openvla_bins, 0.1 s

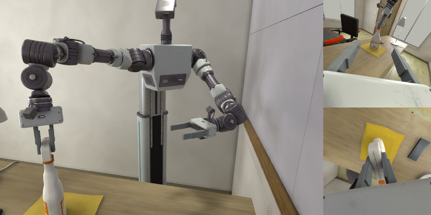R -348 140 642, 10 99 4, -91 11 -41, 23. L 64 92 805, -91 11 -41, -42 -24 87, 86. Camera 551, 1 -96 -26

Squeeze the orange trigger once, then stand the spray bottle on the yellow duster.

128 128 128 128 128 128 0 128 128 128 128 128 128 211
